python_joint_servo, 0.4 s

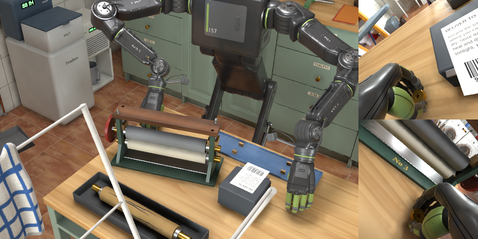R joints 91 39 -121 120 32 -61 96, 443 -117 16, 0 0 -100, 99 16 0, 21, tips 15 30 124, 21 65 125, 4 66 125, -12 61 121, -28 63 109. L joints 75 59 -94 75 61 -41 41, 591 427 18, 0 2 -100, -99 -16 0, 20, tips 16 -31 124, 21 -65 125, 4 -67 125, -13 -62 122, -28 -64 110. Torso joints 399. Base. Camera 1578 539 1011, -72 -36 -59, -44 90 0
right.servo_j([1.581, 0.678, -2.120, 2.094, 0.550, -1.059, 1.682])
right.gripper.move(0.021)
right.move_thumb(0.015, 0.030, 0.124)
right.move_index(0.021, 0.065, 0.125)
right.move_middle(0.004, 0.066, 0.125)
right.move_ring(-0.012, 0.061, 0.121)
right.move_little(-0.028, 0.063, 0.109)
left.servo_j([1.307, 1.032, -1.644, 1.313, 1.066, -0.709, 0.715])
left.gripper.move(0.020)
left.move_thumb(0.016, -0.031, 0.124)
left.move_index(0.021, -0.065, 0.125)
left.move_middle(0.004, -0.067, 0.125)
left.move_ring(-0.013, -0.062, 0.122)
left.move_little(-0.028, -0.064, 0.110)
torso.move(0.399)
base.move(0.000, 0.000, 0.000)

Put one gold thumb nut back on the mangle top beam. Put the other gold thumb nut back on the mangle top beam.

right.servo_j([1.616, 0.677, -2.129, 2.109, 0.576, -1.060, 1.684])
right.gripper.move(0.007)
right.move_thumb(0.016, 0.044, 0.119)
right.move_index(0.020, 0.055, 0.122)
right.move_middle(0.004, 0.060, 0.123)
left.servo_j([1.319, 1.039, -1.639, 1.322, 1.074, -0.723, 0.707])
left.gripper.move(0.005)
left.move_thumb(0.016, -0.044, 0.120)
left.move_index(0.020, -0.057, 0.123)
left.move_middle(0.004, -0.061, 0.123)
torso.move(0.400)
